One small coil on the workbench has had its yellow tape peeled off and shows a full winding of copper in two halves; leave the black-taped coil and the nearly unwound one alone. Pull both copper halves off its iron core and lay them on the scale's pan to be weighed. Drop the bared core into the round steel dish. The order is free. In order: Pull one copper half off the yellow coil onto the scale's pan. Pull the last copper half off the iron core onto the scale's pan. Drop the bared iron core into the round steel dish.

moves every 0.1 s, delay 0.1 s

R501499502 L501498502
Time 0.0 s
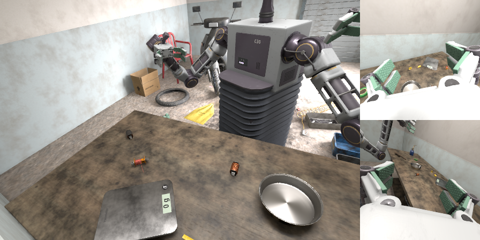C534 R486560466545515412411497454112e503626569 L583529343412516455452460578112e654616385

L497502503499502498500
L492509505498505495500
L486517506497508492500
L481522508496511489500
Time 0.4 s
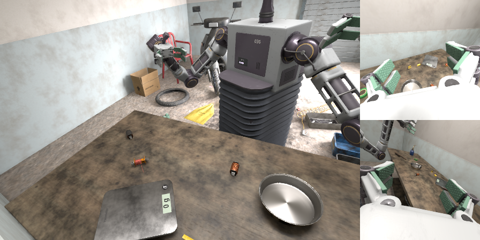C534 R486560466545515412411497454112e503626569 L579533344411521460455465582112e654617385

L479524509496513487500
R500498501 L479525510496513487500
L479525509496513487500
L479525509495513487494
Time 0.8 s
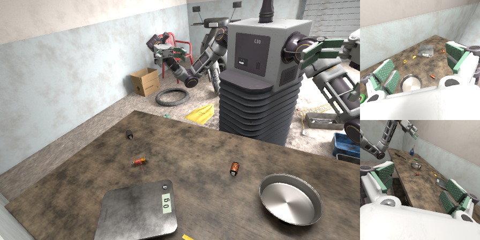C534 R486560466545515412411497454112e503625569 L570545346410537476466477591112e657614384

L480525509495513487500
L480525509496513487487
L479525509496513487500
L480525509496513487480
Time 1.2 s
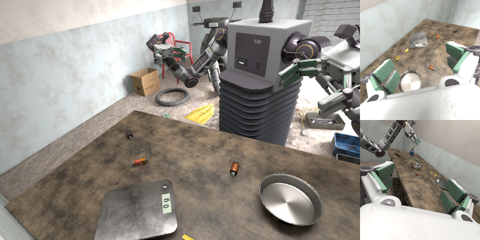C534 R486560466545515412411497454112e503625569 L560556349416553490481488597111e659609381

L480525509496513487500
L480524509495512488486
L480525509495512488500
L481525509496513488494
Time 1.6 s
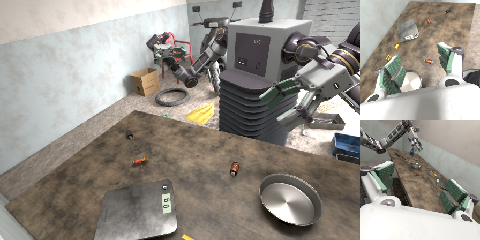C534 R486560466545515412411497454112e503625569 L551568352427568501498496600086e661599376

L482524508496513488500
L483522507496511489500e497469487
L485521507496510490493
L488518507497509492500
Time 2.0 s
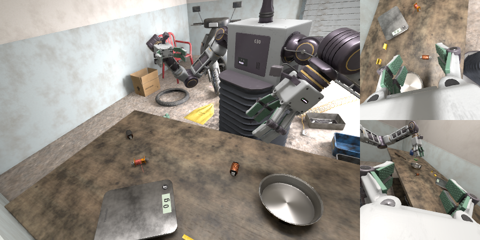C534 R486560466545515412411497454112e503625569 L544579354441580509515500599072e661586371

L490515506497508493500
R501499502 L491514505497507493500e480496493
L489518505497508491500e467515495
L486524507496511489500e459522496
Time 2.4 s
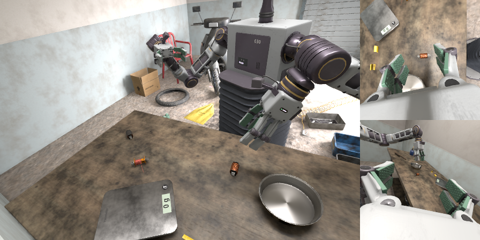C534 R486560466545515412411497454112e503626569 L539587355452587512526501597072e653584368

L483530508495512489500e462514497
L484534508496512489500e467510498
L489533506497508492500
L494531505
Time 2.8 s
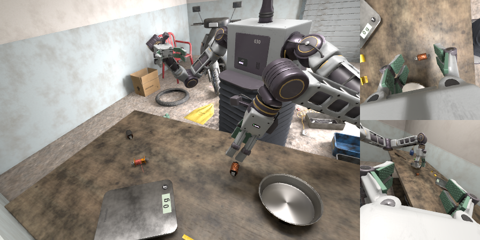C534 R486561466545515412411497454112e503626569 L532601357469594515541500591072e641589367

L498520503
L500508502
hold
hold
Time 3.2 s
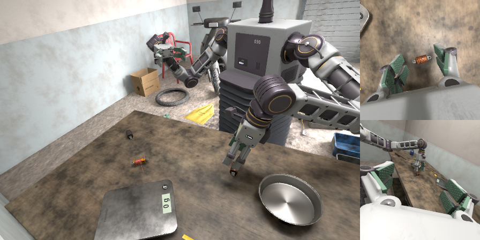C534 R486560466545515412411497454112e503626569 L532607358469594514542500591072e642590367

hold
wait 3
L501498502
L501497502
L501496502
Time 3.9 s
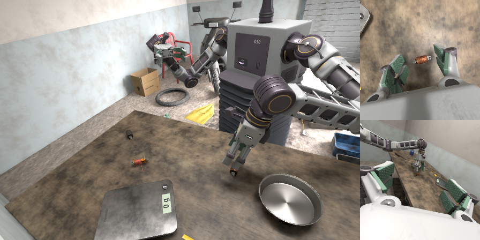C534 R486560466545515412411497454112e503626569 L532607358469594514542500591072e642590367

hold
hold
hold
L500505502
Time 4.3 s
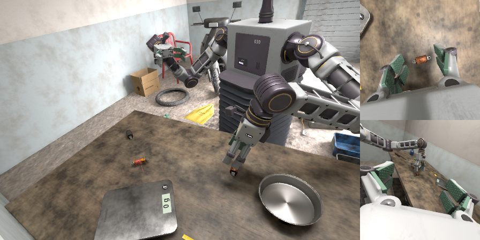C534 R486560466545515412411497454112e503626569 L532606358469594514542500591072e642590367

L498512502
L497517502
L496519502
L497518502
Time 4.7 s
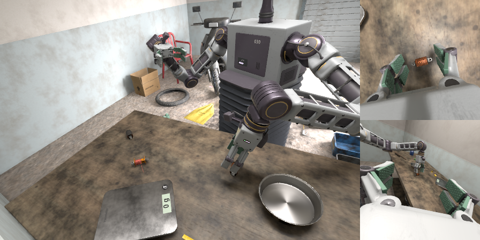C534 R486560466545515412411497454112e503626569 L530613358469594514541500591072e642592368

L498514502
L499510502
L499506502
L500502502
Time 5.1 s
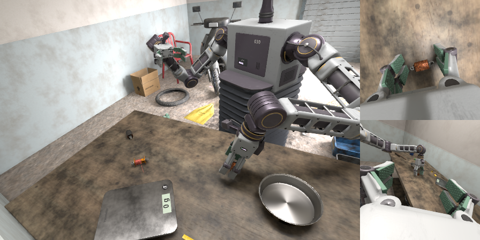C534 R486560466545515412411497454112e503626569 L529619359469594514542500591072e642594368

hold
hold
L500498501500500500477
hold
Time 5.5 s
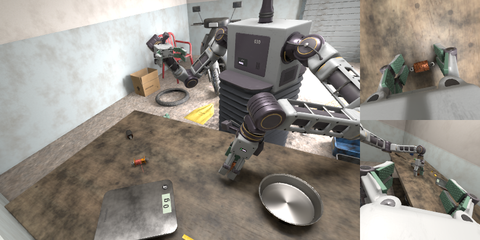C534 R486560466545515412411497454112e503626569 L529619359469594514541500591069e642594368

hold
hold
hold
hold
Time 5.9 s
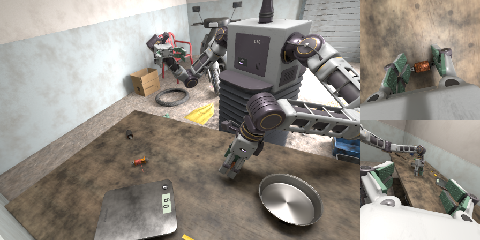C534 R486560466545515412411497454112e503626569 L529619359469594514542500591060e642594368

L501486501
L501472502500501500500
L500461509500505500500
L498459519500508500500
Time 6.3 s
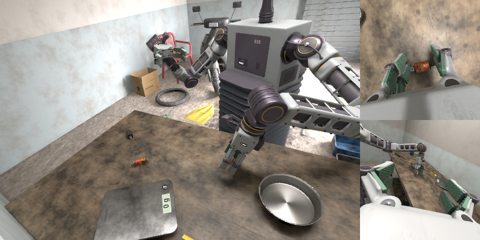C534 R486560466545515412411497454112e503626569 L529610360469594515544500590060e640592367

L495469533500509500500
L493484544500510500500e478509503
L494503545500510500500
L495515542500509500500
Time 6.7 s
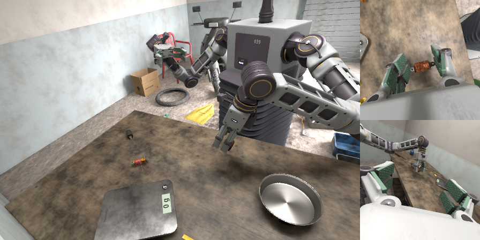C534 R486560466545515412411497454112e503625569 L526603376472594519556500583060e632594368

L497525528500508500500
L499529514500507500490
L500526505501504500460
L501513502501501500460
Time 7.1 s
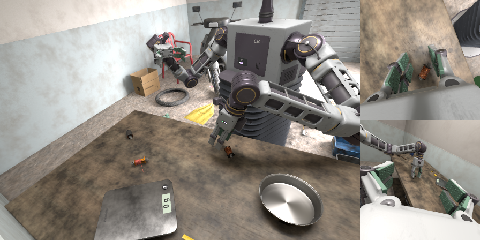C534 R486560466545515412411497454112e503625569 L524615383474594522564500577038e633598369

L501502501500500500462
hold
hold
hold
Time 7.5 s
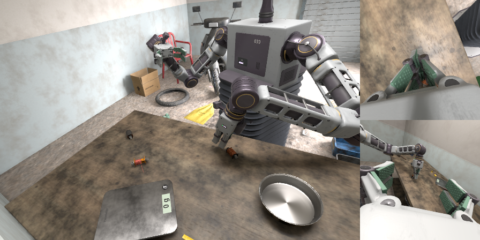C534 R486560466545515412411497454112e503625569 L524615383474594522564500577000e633598369

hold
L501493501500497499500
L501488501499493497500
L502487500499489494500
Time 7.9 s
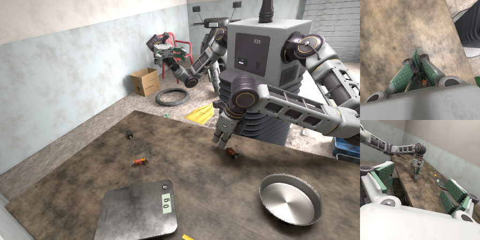C534 R486560466545515412411497454112e503625569 L524613383475595520560499580000e632597369

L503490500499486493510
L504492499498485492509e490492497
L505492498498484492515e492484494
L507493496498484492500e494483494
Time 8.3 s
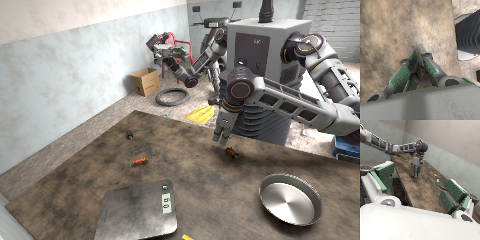C534 R486560466545515412411497454112e503625569 L526610383482597514541494591009e629593367

L507495496498484492514e495485495
L507496497498484492500e495484495
L508496497498484492507e496483495
L508496497499484492500e496485496
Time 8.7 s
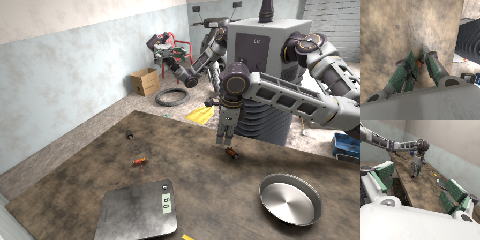C534 R486560466545515412411497454112e503626569 L529609381491599509518493598030e628586365

L508497496499484492507e495487497
L508498496498484492500e496487497
L508498497498485493500e496487497
L508498497499485493500e494487498
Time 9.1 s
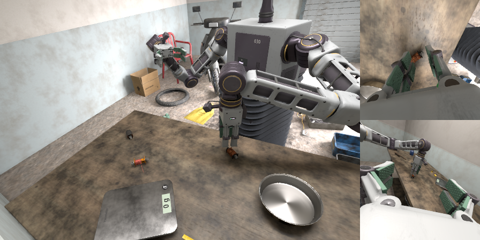C534 R486560466545515412411497454112e503625569 L532608379501600506493494600037e627580364

L508499497499484492500e495488498
L508498497498484492500e495486498
L508499497498485492500e493489499
L507498497499487494500e495489499
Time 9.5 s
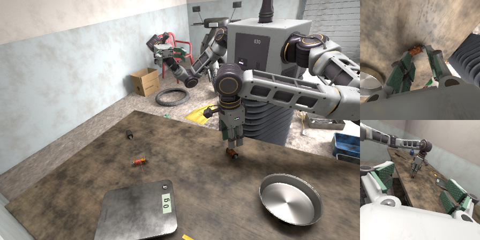C534 R486560466545515412411497454112e503625569 L535609377512599506470498595037e626574363

L505499499499491495500e496489499
L503498499499495497500e498491499
hold
L501499501500499500500e498496500
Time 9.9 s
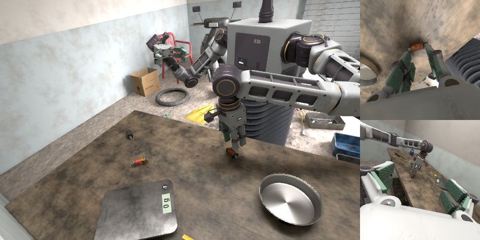C534 R486560466545515412411497454112e503625569 L536609377516599506461500592037e626571362

Le498495500
L501498501
hold
hold
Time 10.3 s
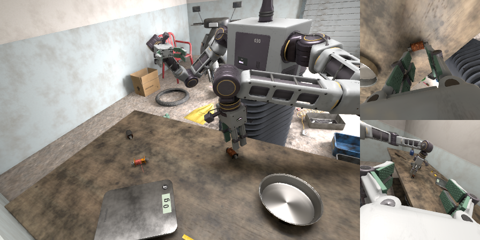C534 R486560466545515412411497454112e503625569 L536609377516598507461500592037e626569362

L503502502498500504500
L505507503497500508500
L508512503496501511500
L509514503496501512500
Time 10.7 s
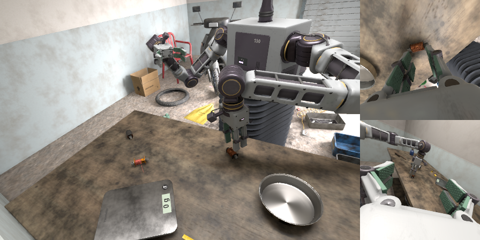C534 R486560466545515412411497454112e503625569 L538612377507600503461500592037e633569362

L507513502
L504510502499500503500
L501508502
L500505501
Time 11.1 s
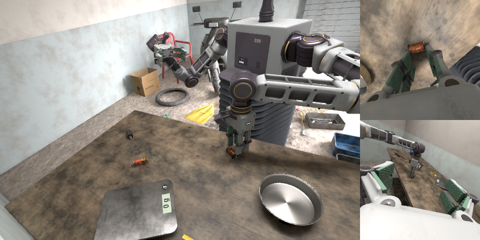C534 R486560466545515412411497454112e503625569 L540617378500600500461500592037e639570363

hold
hold
L501499501500500500490
L501499501500500500490
L501499501500500500490
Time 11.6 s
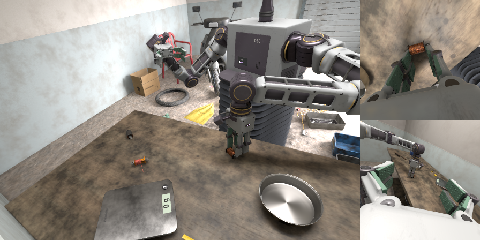C534 R486560466545515412411497454112e503625569 L540618378500600500461500592037e639570363

hold
hold
L501499501500500500490
hold
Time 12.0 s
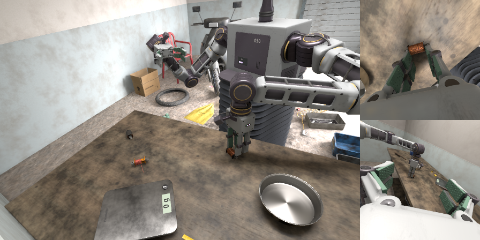C534 R486560466545515412411497454112e503625569 L540618378500600500461500592033e639570363

hold
hold
L501499501500500499504
hold
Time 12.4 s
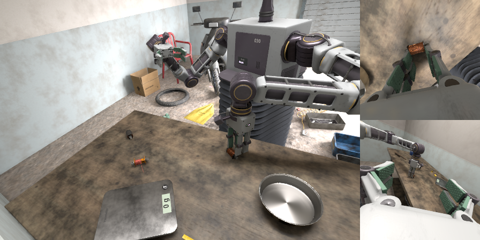C534 R486560466545515412411497454112e503625569 L540618378500600500461500592033e639570363

hold
R498501494500499500500 L500486501500501501500
R495504486501498500500 L500472501500502502500
R492507478501498500500 L498465501501507506500
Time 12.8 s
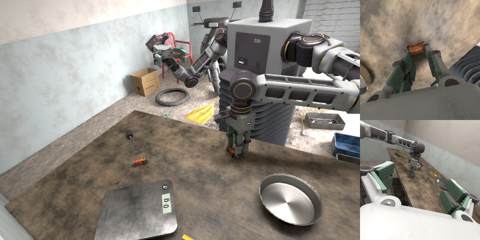C534 R485561463547516413412497452112e502624567 L540613378499600500463499593033e639569363

R490509474501498501494 L496467501503512510500
R490510472501497501500 L493471502504514512500
R489510472501497501487e491494475 L489473502504515513500
R489510473501497500500 L484478502503515513500e502497500
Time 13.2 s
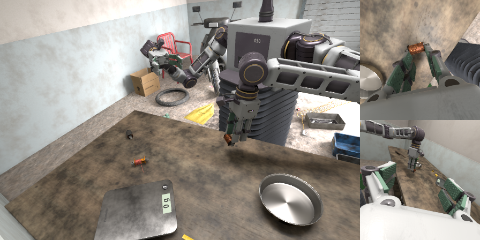C534 R481566451551518416415497448098e499622558 L536600378483598506482491598033e644567363

R489510473502498500495 L479482503503514512500e498497499
R489509472502498501500 L476485504504514512500e495499499
R489509473501498501494 L475489504504514513500e491504500
R490509472501497500500 L474492504503514513500e492505499
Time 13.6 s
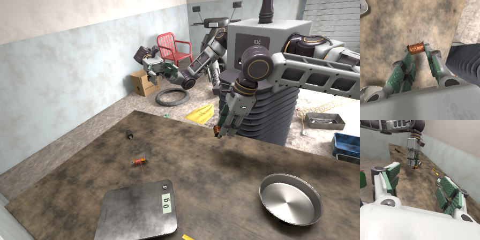C534 R476571438554520418417498444087e496618548 L526595379468593516505485599033e642566363

R490509472501497500493 L474495504503515513500e490505499
R490512472502498500500 L474498504503515513500e487510500
R491508472501498501494 L473498504504514513500e486509500
R492508472501498501500 L473499505504514513500
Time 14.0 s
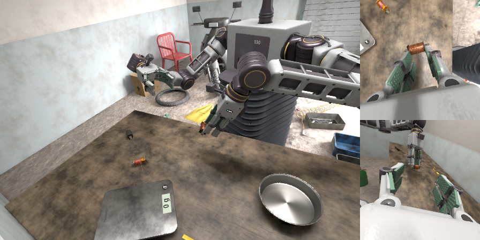C534 R472575425558521421420499440073e495612538 L515593379456585528530484594033e638569362

R493513472501498500500 L474501505503514513500
R492508472501498501500 L474499504503514513500
R494509471501497501500 L474500504503515512500
R495509471501497501500 L474499504503515512500
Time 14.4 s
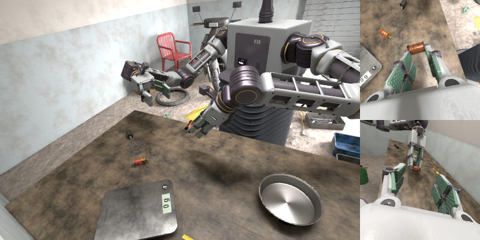C534 R469581412562523425423499437073e494605527 L503594380448575542552488585033e631573362

R498510471501498500500 L474499505504514513500
R502509471501499500500 L474499505504514513500
R507508473501499501500 L474499505503514512500
R510506478 L475499505502512510500
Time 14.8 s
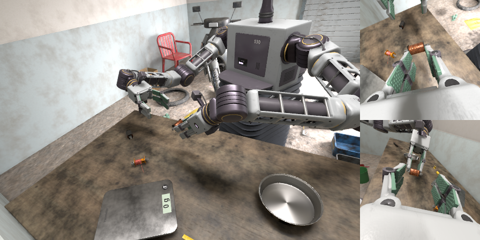C534 R470585399564525427425500434074e495598517 L492595381447563557570495571033e620579364

R511503486 L479499504502508508500
R507501494 L487499504
R504499499 L496498503500501502500
hold
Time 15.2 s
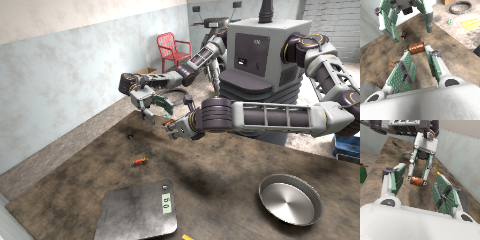C534 R473587394564525427425500434074e496597514 L485595381447558562576500565033e613582365

L501498501
hold
hold
hold
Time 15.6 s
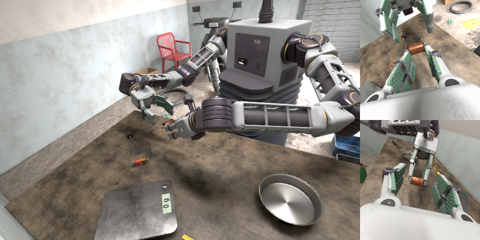C534 R473587394564525427425500434074e496597514 L485595381447558562576500566033e613582365

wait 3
R501497503
R502497504
R502497503
hold
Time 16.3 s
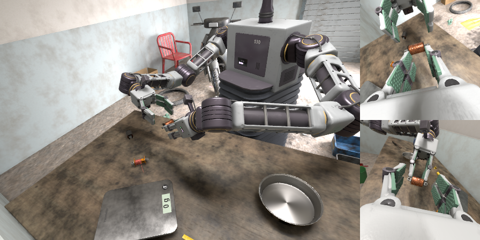C534 R474587395564525427425500434074e496598515 L485595381447558562576500566033e613582365

hold
hold
R504501498500501499500
R507504494501501499500
R510506490501501499500
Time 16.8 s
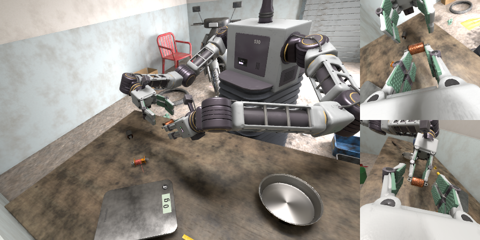C534 R475588393563525427424501435073e497598514 L485595381447558562576500566033e613582365

R511505489501501499500
R509504492
R506501495500501500500
R504499498
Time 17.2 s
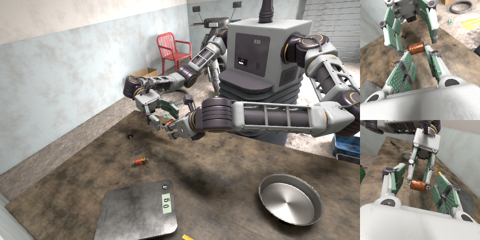C534 R478590389563525426423502436074e499599512 L485595381447558562576500566033e613582365

hold
hold
R500498502500500500484
hold
R501498502
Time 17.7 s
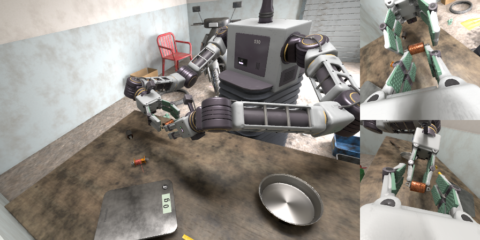C534 R479590389562525426423502436071e499599512 L485595381447558562576500566033e613582365

hold
hold
hold
R501498502500500500494 L500498501501501499510
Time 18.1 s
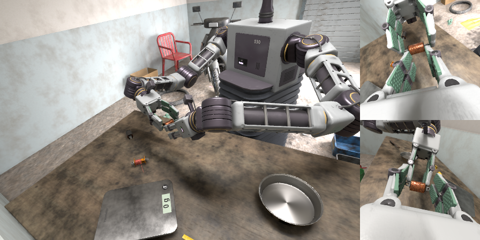C534 R479590389562525426423502436061e499599512 L485595381447558562576500565033e613582365

L500497500501502499504
L499497500501501499500
L500498500
hold
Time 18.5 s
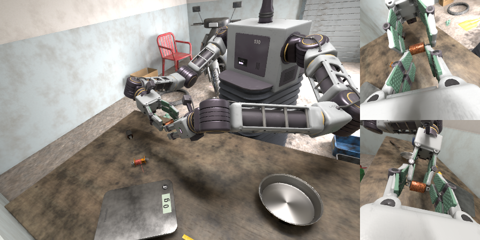C534 R479590389562526426423502436061e499599512 L485595381449558564577498564037e611582366

L501498502500500500492
R501498502
hold
hold
L500498501500500500494
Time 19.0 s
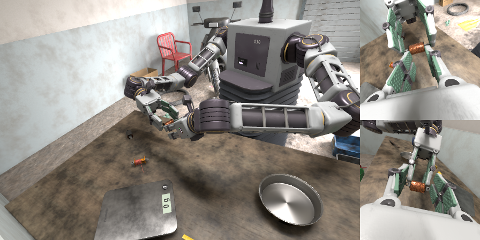C534 R479590389562525426423502436061e499599513 L485595381449558564577498564033e611582366

hold
hold
L501497501500500501490
L502497500
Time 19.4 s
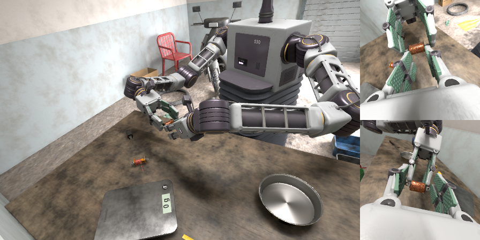C534 R479590389562525426423502436061e499599512 L485595381449558564577498564032e611582366

L503495498
L505493496
L506492495
L506492494
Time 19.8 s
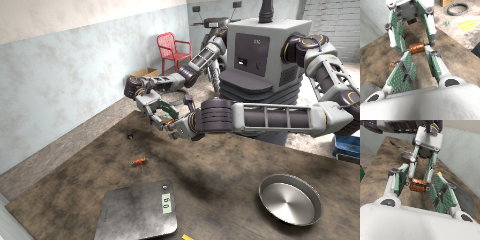C534 R479590389563525426423502436061e499599512 L486593379448557564577498564032e613581365

L505492495
L505493496
L504495498
hold
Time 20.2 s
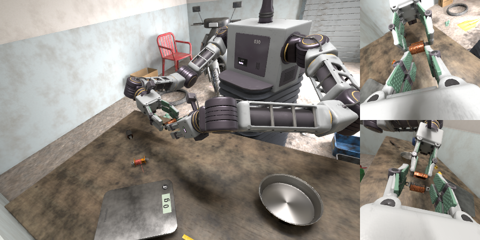C534 R479590389562525426423502436061e499599512 L489591376449557564577498564032e614580365

hold
hold
hold
L498496492496499499500
L495494482491498498500
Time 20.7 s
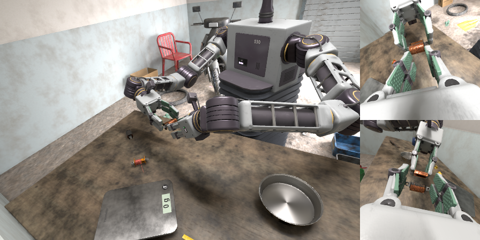C534 R479590389562526426423502436061e499599512 L488590375449559563577499564032e613579365

L488495474487497497500
R501498502501501498500 L482499472484496497500
R501498502509504487500e502497495 L480501474483496497500
R501498502519508476500 L481501477484496497500
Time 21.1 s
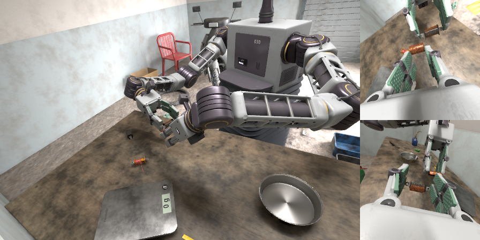C534 R479590389562525426422512438061e499600512 L482590363450573547574508567032e605573366

R501498502523509470500 L482500479485496497500
R501498502524510469500 L482501479486497497500
R501498502524510469500 L482501478486497497500
R501498502524510469500e501497496 L482502478485497498500
